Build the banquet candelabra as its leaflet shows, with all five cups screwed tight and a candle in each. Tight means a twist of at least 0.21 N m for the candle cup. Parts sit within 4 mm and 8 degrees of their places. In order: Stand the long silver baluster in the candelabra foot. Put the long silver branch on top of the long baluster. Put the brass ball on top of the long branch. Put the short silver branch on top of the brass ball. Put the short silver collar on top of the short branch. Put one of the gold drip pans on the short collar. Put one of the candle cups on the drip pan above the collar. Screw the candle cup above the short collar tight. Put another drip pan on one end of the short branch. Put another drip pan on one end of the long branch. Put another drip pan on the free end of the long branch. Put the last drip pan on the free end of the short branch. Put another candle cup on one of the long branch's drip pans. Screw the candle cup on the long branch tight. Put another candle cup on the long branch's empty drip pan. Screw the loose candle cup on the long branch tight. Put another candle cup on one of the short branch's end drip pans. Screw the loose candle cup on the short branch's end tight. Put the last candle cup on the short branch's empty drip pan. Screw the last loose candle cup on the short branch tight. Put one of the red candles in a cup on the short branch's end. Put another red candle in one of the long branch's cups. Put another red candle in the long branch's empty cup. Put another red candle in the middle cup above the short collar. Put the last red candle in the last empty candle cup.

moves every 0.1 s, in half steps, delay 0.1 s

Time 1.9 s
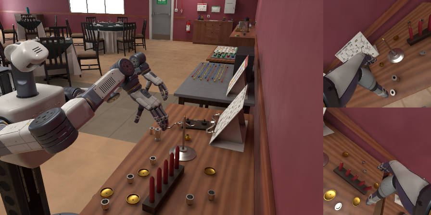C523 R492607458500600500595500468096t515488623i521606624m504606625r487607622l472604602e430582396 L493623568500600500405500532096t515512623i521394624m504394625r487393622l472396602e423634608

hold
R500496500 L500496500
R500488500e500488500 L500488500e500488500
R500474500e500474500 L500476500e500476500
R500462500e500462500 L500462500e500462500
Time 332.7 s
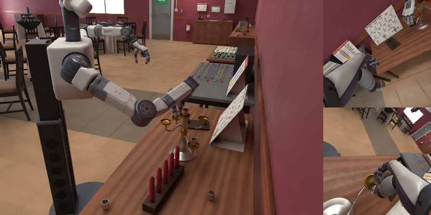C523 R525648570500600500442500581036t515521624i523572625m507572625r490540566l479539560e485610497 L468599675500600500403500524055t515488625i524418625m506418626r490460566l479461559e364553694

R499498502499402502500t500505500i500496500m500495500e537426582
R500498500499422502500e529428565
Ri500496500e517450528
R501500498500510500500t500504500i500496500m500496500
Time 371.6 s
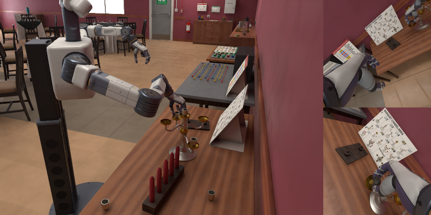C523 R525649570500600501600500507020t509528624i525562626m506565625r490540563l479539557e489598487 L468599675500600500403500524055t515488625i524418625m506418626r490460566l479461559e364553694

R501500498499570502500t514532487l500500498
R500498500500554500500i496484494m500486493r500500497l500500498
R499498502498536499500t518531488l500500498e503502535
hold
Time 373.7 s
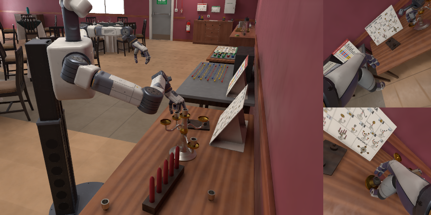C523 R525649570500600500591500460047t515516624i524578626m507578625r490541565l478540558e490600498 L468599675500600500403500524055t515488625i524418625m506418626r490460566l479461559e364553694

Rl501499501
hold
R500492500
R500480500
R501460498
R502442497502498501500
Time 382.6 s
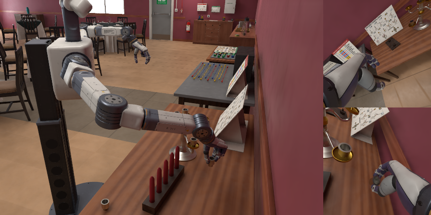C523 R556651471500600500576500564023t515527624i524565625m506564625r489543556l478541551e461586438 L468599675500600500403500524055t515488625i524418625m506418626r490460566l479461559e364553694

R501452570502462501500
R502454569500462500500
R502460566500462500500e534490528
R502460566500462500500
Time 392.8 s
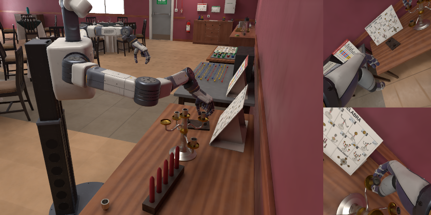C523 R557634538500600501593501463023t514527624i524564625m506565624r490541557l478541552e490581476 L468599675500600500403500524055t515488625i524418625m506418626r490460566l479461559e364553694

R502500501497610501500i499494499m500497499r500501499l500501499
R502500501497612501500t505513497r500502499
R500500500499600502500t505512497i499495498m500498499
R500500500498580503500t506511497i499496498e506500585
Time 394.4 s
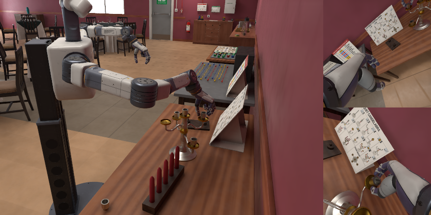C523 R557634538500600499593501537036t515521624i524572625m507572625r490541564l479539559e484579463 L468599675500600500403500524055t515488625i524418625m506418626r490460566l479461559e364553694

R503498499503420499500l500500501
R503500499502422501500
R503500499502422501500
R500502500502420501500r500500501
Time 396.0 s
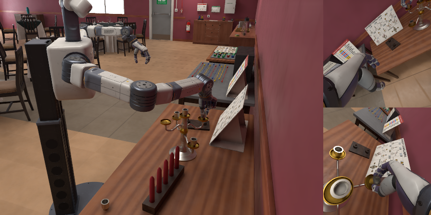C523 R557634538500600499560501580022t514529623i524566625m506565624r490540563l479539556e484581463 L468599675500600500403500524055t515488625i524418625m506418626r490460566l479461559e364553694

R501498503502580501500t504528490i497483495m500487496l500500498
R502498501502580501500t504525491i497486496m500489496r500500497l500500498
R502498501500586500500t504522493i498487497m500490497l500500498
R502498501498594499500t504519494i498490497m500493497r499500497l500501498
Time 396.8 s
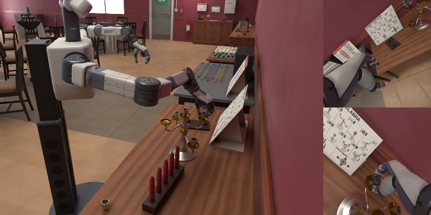C523 R557634538500600501592500460023t513527624i524565625m506565625r490541557l479541552e490581476 L468599675500600500403500524055t515488625i524418625m506418626r490460566l479461559e364553694

R502500501497610501500t504509498i499496499r499501499
R502500501499610502500
R500500500498584503500r499501499
R498500499498540503500t504511498m500497499r500502499
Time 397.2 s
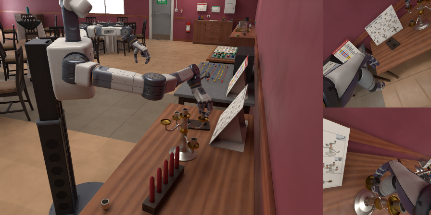C523 R557634538501600500543500410023t513527624i523564625m506565625r490542556l478541551e494583496 L468599675500600500403500524055t515488625i524418625m506418626r490460566l479461559e364553694

R498500499499512502500t504512497i499495499m500496498
hold
hold
R500500500499522502500
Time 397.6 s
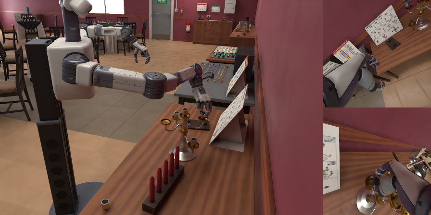C523 R557634538500600500538500408023t515527624i523565625m506565625r490543556l478541551e494583498 L468599675500600500403500524055t515488625i524418625m506418626r490460566l479461559e364553694

R500500500499540502500
R500500500499532502500
R500500500500514500500
Rt503512497
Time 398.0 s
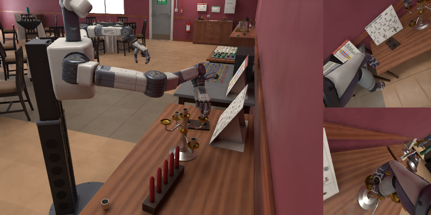C523 R557634538500600500519500402023t514527624i523565625m506565625r490543556l478541551e494584504 L468599675500600500403500524055t515488625i524418625m506418626r490460566l479461559e364553694

Ri499494498
hold
R500500500500488500500t501506498i500497499m500498499e502492487
R501500498500466500500t499500500i500500501m500500501
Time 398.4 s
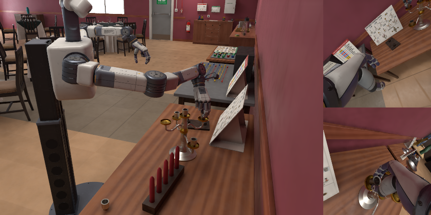C523 R557634538500600500522500403023t515527624i523565625m506565625r490543556l478541551e494583503 L468599675500600500403500524055t515488625i524418625m506418626r490460566l479461559e364553694

R501500498502440501500t500498500i500502500m500502500
R501500498502414501500t500496500i500504500m500504500
R500502500500396500500t500495500i500506500m500506500r500499502l500499502e485490399
R498500499500392500500i500505500m500504500r500500504l500499504
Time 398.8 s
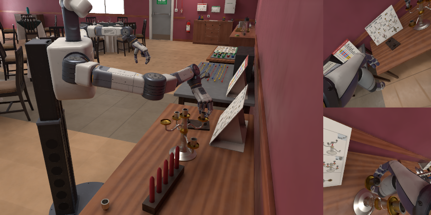C523 R557634538500600500571500430032t515523624i524569626m506570625r490543556l478541552e493582487 L468599675500600500403500524055t515488625i524418625m506418626r490460566l479461559e364553694

R498500499500390500500t500498500r500499504l500499503
R500500500502390501500r500497504l501499505e466490406
R500500500502390501500t500501500r500497504
R500500500503394499500r500499504l501499504
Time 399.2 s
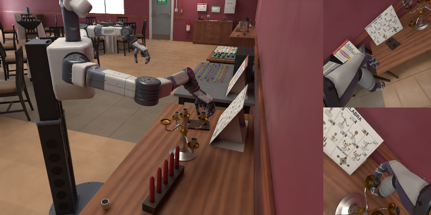C523 R557634538499600499600501501036t515521624i523572625m506571625r490540562l479539557e487580468 L468599675500600500403500524055t515488625i524418625m506418626r490460566l479461559e364553694

R500500500503400499500r500501503l500500502e478488454
R501500498503410499500r500500502
R503498499503418499500r500500502l500500501
R503500499503422499500
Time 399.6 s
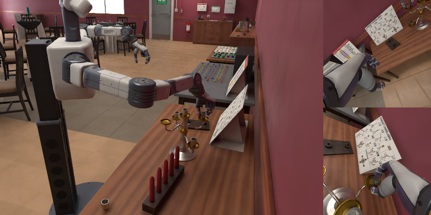C523 R557634538500600499578501563035t515522624i523572625m506571625r490540565l478539559e483579462 L468599675500600500403500524055t515488625i524418625m506418626r490460566l479461559e364553694

R502498501503424499500
R500500500500422500500
R502500501500416500500
R502502501500408500500
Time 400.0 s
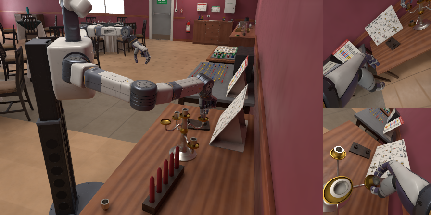C523 R557634538500600500532501595035t515522624i523572625m506571625r490540566l479539560e486583468 L468599675500600500403500524055t515488625i524418625m506418626r490460566l479461559e364553694

R499500502500412500500t500505500i500495500m500496500
R499500502500428500500
R500500500500464500500i500495500m500496500
R500500500500512500500t500499500i500499500m500501500
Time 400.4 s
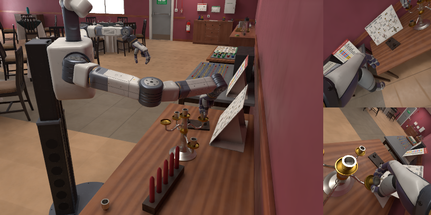C523 R557634538500600500483500599027t515525624i523567626m506568625r490540566l479539560e491584482 L468599675500600500403500524055t515488625i524418625m506418626r490460566l479461559e364553694

R499500497498552499500t501508498i500496499m500498499r500500499l500500499
R499500497498580499500t502521494i499491497m499492497r500500497l501500497e468494414
R498500499500592500500t503531489i498485495m499486495
R499498502503590499500t504531487i497483494m499487494r500500497
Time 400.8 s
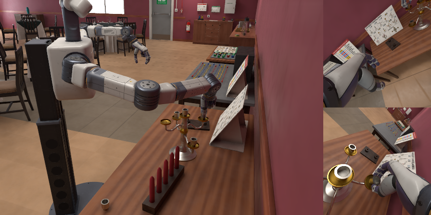C523 R557634538500600499533501595022t514529623i524566625m506565624r490540564l479539558e486583468 L468599675500600500403500524055t515488625i524418625m506418626r490460566l479461559e364553694

R501498503501584498500t505530488i497482494m500486495r500500497l501500497
R502498501501580498500m500487495
R502498501500580500500t505527490i498484495m500488496r500500497
R502498501502580501500t504522493i499488497m500491497r500500497l500500498
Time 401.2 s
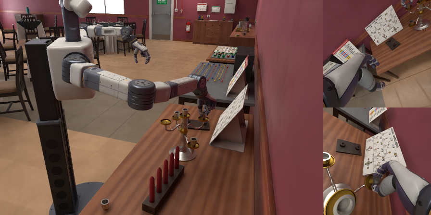C523 R557634538500600499580500560021t514529624i524565625m506565624r490540560l479539555e483579462 L468599675500600500403500524055t515488625i524418625m506418626r490460566l479461559e364553694

R502500501500586500500t503518495i499490498m500493498l500500498
R502500501500594500500t503514496i498492498m500495498r500501497l500500498
R503500502500602500500t503511497i498494498m500496499l500501498
R503500502500608500500t503508498i498495498m500498499
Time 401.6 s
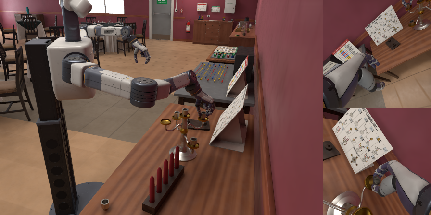C523 R557634538500600501600500499022t514528624i524565625m506565624r490541557l479540552e487580468 L468599675500600500403500524055t515488625i524418625m506418626r490460566l479461559e364553694

R502500501499612502500t503507499i499496499m500499500r499501499l500501499
R502500501497612501500t504510498i499495499m500498499r499502499l500501499e532508600
R502500501497612501500t504514496i499494498m500497498
R502500501499612502500t504515496l500501500
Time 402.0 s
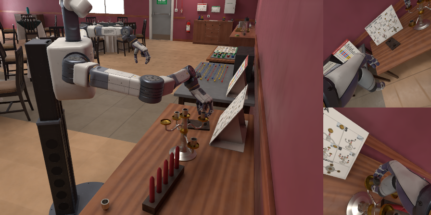C523 R557634538501600501570500428023t514527624i523564625m506565624r490542556l478541551e493582487 L468599675500600500403500524055t515488625i524418625m506418626r490460566l479461559e364553694

R500500500499598502500t504516496i499493498m500495499e513504600
R500500500499574502500t505517496m500494499
R500500500499534502500t502508498i500496499m500497499
R501502498499486502500t500499500i500500499m500500499
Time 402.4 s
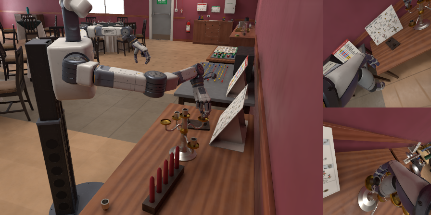C523 R557634538501600500525500403022t513528624i524565625m506565625r490543556l478542551e494583502 L468599675500600500403500524055t515488625i524418625m506418626r490460566l479461559e364554694

R501502498499442502500t500497500i500502500m500502499
R501502498499412502500t500495500i500504500m500504500
R498502499501396503500i500504500m500504500e484488398
R497502498501390503500m500502500
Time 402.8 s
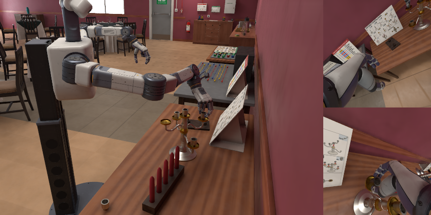C523 R558634538500600500572500431031t513523624i524568625m506569624r490543556l478542551e493582486 L468599675500600500403500524055t515488625i524418625m506418626r490460566l479461559e364553694

R497500498501390503500t501499500i500502500m500501500r500498502l500499501
R497502498500390500500i500502501m500501501r500499504l501497503e469490410
R498502499500390500500t502499500i500502501m501502501l501498506
R498502499502392501500r500499506l501499504
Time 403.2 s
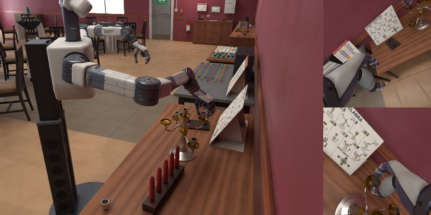C523 R557634538500600499600500503034t514522624i524571625m506571625r490541559l479539554e487580468 L468599675500600500403500524055t515488625i524418625m506418626r490460566l479461559e364553694

R500500500502400501500t501500500i500501500e478492457
R501500498503412499500r500499505l500500502
R503498499503418499500r500500502
R501500498502422501500r500500502l500500502
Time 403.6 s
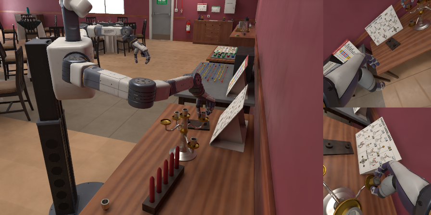C523 R557634538500600499577500564035t515522624i524572625m507572625r490540565l478539558e483579462 L468599675500600500403500524055t515488625i524418625m506418626r490460566l479461559e364553694

R503500499502422501500l501500502
R501502498502422501500
R502500501500416500500
R500500500500408500500t500501500i500498500m500499500
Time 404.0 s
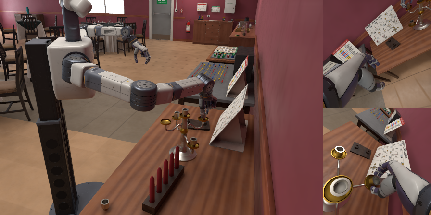C523 R557634538500600500530500595035t515522624i524572625m507572625r490540566l479539560e486583468 L468599675500600500403500524055t515488625i524418625m506418626r490460566l479461559e364553694

R499500502500414500500t500504500i500495500m500495500
R499502502500432500500t500504500i500495500
R500500500500468500500t500504500i500495500m500495500
R500500500500514500500t500504500
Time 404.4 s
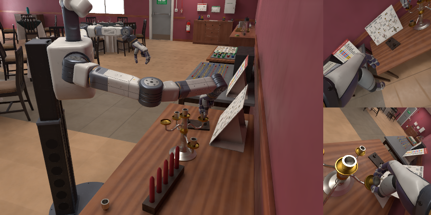C523 R557634539500600500484500599027t515525624i524567626m507567625r490540566l479539560e491584482 L468599675500600500403500524055t515488625i524418625m506418626r490460566l479461559e364553694

R499500497500556500500t500506499i500497499m500498499
R499500497498584499500t502519495i499491497m499492497r500500498l500500498e470498415
R499500497500592500500t504529489i498485495m499487494r500500497
R500498500501588498500t504525491i498486496l501500497
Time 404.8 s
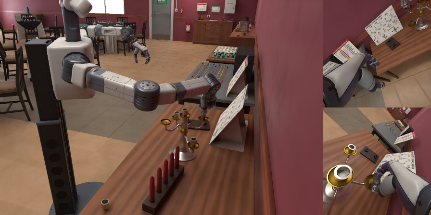C523 R557634538500600499534501594022t514529624i524566625m506565624r490540564l479539558e486584467 L468599675500600500403500524055t515488625i524418625m506418626r490460566l479461559e364553694

R499498502501582498500t505523492i497485495m500488495r500500497e485474461
R499498502501578498500t505521493i497485496m500489496r500500497l501501497
R499498502501578498500t505519494i498488497m500490497
R499498502500578500500t504515496i498491498m500493498r500500497l500500498
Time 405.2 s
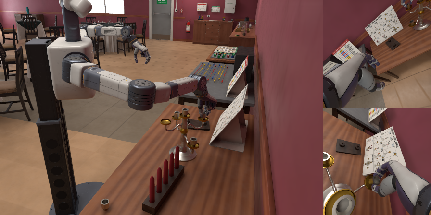C523 R557634538500600500580500560021t514528624i524565626m506564625r490540561l479540555e483579461 L468599675500600500403500524055t515488625i524418625m506418626r490460566l479461559e364553694

R501500503500586500500t503511497i498492498m500495498l500500498
R499500504500594500500t503508498i498494498m500497499r500501497l500500498
R501500503500602500500t503506499i499495499m500498500l500501498
R501500503500606500500t503505499
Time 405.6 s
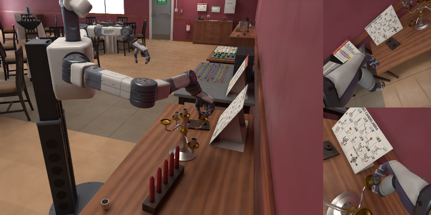C523 R557634538500600501600500498023t514527624i524565625m506564625r490541558l479540552e487580468 L468599675500600500403500524055t515488625i524418625m506418626r490460566l479461559e364553694

R501500503497608501500t503508498i499494498m500498499r500501499l500501499
R501500503497610501500l500501499e534506601
R502500504497612501500i499496499r500501499
R502498504497610501500t504512497i499495499m500497499r499501499
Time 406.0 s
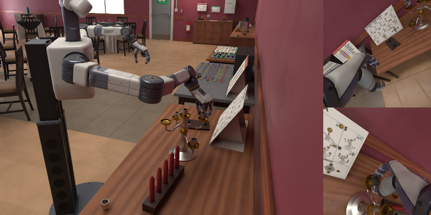C523 R557634538500600501570500428024t513526624i523564625m506564625r490541557l478541551e493582486 L468599675500600500403500524055t515488625i524418625m506418626r490460566l479461559e364553694

R501500503499596502500t505519495i499492498m500494498r499501499e515506604
R501500503499574502500t506519495
R502498501499548502500i499491497r500501499
Rt506517496
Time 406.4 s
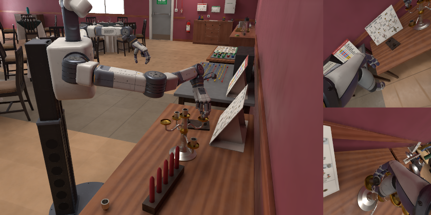C523 R557634538500600500522500402022t513527624i524565625m506564625r490542556l478542551e494583503 L468599675500600500403500524055t515488625i524418625m506418626r490460566l479461559e364553694

R503500499500506500500t506516496
Rt506514497i498492498m500494498
Rt506513497m500495498
R503500502500494500500t504509498i499495499m500497499
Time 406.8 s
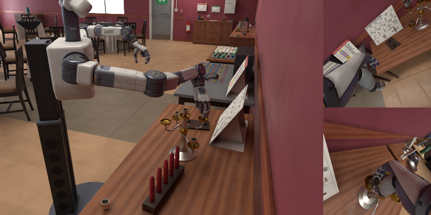C523 R557634538500600500519500402023t514527624i523565625m506564625r490543556l478541551e494583503 L468599675500600500403500524055t515488625i524418625m506418626r490460566l479461559e364553694

R504500501500476500500t501503500i500498500m500499500
R503500499499452502500t499499500i501501500m500501500
R503500499499422502500t499497500i501503500m500503500e493492421
R502502501500402500500t499495500i500506500m500506500r500500501
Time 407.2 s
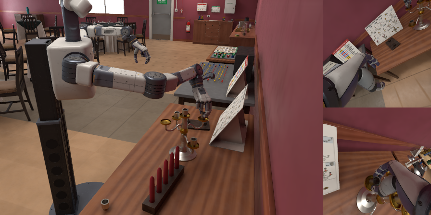C523 R557634538500600500550500413026t514525624i524566626m506566625r490543556l478541551e494583494 L468599675500600500403500524055t515488625i524418625m506418626r490460566l479461559e364553694

R498500499502392501500t500495500i500506500m500507500r500499502l501498503e482486397
R497500498502390501500t501497500r500498506l500498505
R498500499500390500500t501500500m501502500r500499504l500499504
R500502500500390500500t501501500l500500502e467494416
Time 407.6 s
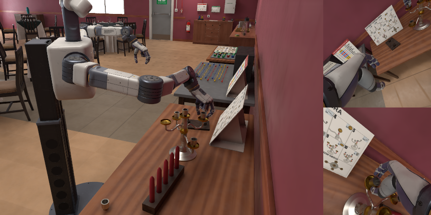C523 R557634538500600500596500473037t514521624i524572626m506572625r490541561l478540555e489581474 L468599675500600500403500524055t515488625i524418625m506418626r490460566l479461559e364553694

R500500500502390501500r500498503l501500502
R500498500502396501500r500498504e473484443
R501498498503408499500
R502498497501414498500r500500502l500500502
